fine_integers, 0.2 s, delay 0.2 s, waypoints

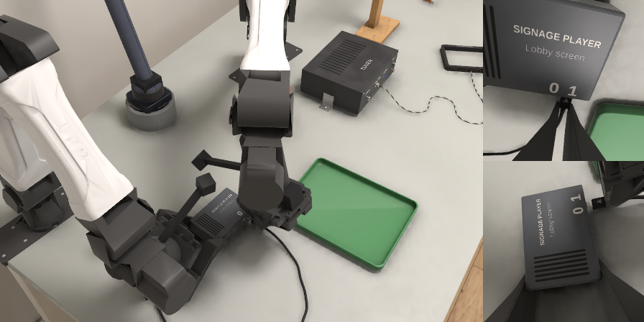R 305 -140 18, -4 65 -76, 100 5 0, 65. L 361 -69 24, 24 3 -97, -2 100 2, 10. Camera 673 -446 695, -47 50 -73, 74 67 -1
30480,-14025,1821,-17545,-18487,-6462,6471,36114,-6902,2351,-277,29010,351,978

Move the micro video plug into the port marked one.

30495,-14042,1851,-17655,-18539,-6418,5528,35860,-6782,2329,-259,29002,416,0
